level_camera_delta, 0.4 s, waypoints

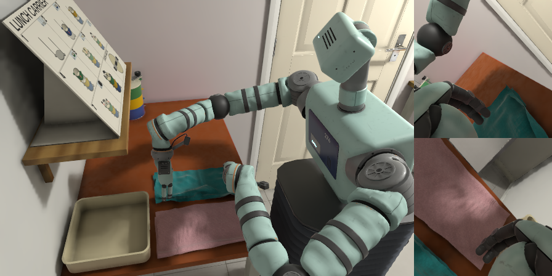R -120 682 650, -8 97 22, 10 23 -97, 36, tips 13 15 105, 18 64 105, 3 64 105. L 80 682 689, -5 97 25, 17 26 -95, 36, tips 13 -15 105, 18 -63 105, 4 -64 105. Base. Camera 753, 1 59 80, 100 -1 0

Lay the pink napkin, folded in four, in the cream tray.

R564488541487552502508t500496500i500504500m500503500 L487492439491450492508t499504499i500497500m500496500 B500500500
